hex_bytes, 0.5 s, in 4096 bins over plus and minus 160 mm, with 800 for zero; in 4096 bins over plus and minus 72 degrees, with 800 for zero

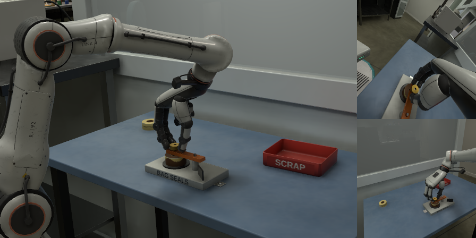R -34 486 1308, -1 100 -1, -68 1 73, 26, tips 20 43 176, 34 90 177, 9 91 177, -15 60 80, -31 59 72. Base. Camera 569, -2 30 95, 100 5 0

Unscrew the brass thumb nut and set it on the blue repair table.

8068007FC80B801D0AC018077FC80C7FF80180C8008008008057E98698117DE87D800800800
